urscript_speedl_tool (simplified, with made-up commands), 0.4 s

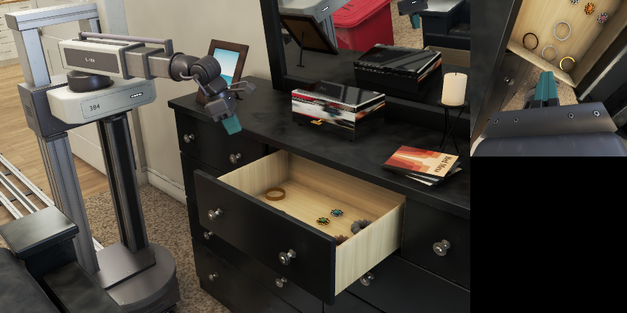R -42 512 1288, 35 94 -5, -16 1 -99, 0. Camera 778, -3 42 91, 100 7 0

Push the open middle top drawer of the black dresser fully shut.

speedl(in_tool([0.045, 0.193, -0.007, 0.11, 0.28, -0.59]), a=5)
rq_move(254)
